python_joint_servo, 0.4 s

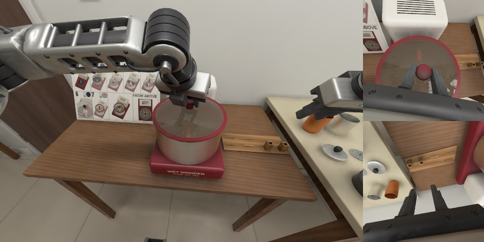R joints 106 79 -87 130 -100 85 -127, 411 -305 230, 50 -3 -87, 3 100 -2, 34. L joints 101 25 -85 115 -111 85 75, 448 5 231, 55 -17 -82, -29 -96 0, 33. Torso joints 307. Base. Head 4 42. Camera 123 6 447, 74 5 -67, 7 -100 0
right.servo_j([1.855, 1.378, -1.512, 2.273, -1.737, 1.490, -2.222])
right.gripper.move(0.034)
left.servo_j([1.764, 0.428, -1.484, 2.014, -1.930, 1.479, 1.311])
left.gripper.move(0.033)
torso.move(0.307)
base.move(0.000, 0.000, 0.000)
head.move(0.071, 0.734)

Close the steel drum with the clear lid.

right.servo_j([1.856, 1.379, -1.511, 2.274, -1.737, 1.490, -2.222])
left.servo_j([1.760, 0.426, -1.489, 2.018, -1.939, 1.480, 1.318])
left.gripper.move(0.000)
